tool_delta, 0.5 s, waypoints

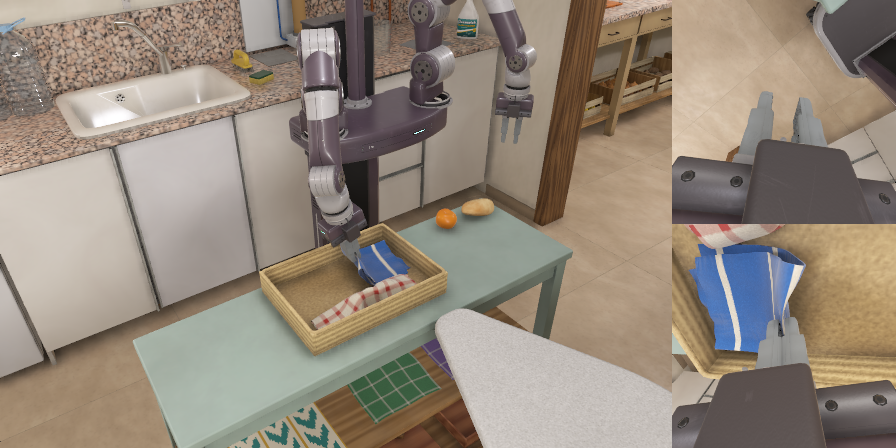R 2 770 1051, 22 96 15, -82 26 -51, 4. L 459 681 1457, -1 100 1, -95 -1 31, 22. Base. Camera 844, -3 55 84, 100 5 0

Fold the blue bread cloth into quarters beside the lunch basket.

R501557526521501500502 L500500500 B500500500
